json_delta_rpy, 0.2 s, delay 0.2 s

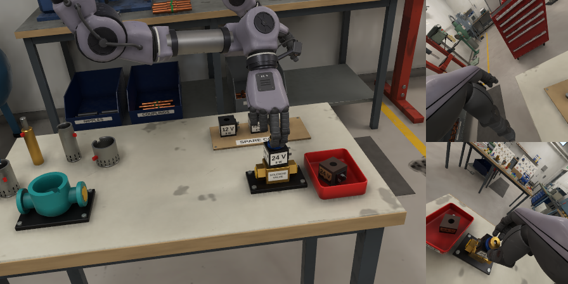R 470 -339 119, 0 1 -100, -21 -98 -1, 31, tips 16 24 124, 23 70 125, 5 69 125, -12 42 58, -28 40 52. L 623 2 134, 0 0 -100, -100 0 0, 96, tips 15 12 123, 26 -105 124, 5 -106 125, -16 -106 122, -40 -102 103. Camera 156 -1024 589, 21 82 -54, 95 -30 -8

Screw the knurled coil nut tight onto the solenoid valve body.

{"right": {"position": {"x": -0.1, "y": 0.0, "z": 0.0}, "rotation": {"roll": -0.1, "pitch": 0.0, "yaw": 23.6}, "grip": 0.37, "middle": {"middle_x": 0.0, "middle_y": -1.3, "middle_z": 1.0}, "ring": {"ring_x": 0.1, "ring_y": -0.4, "ring_z": 1.9}, "little": {"little_x": 0.1, "little_y": -0.4, "little_z": 1.5}}}
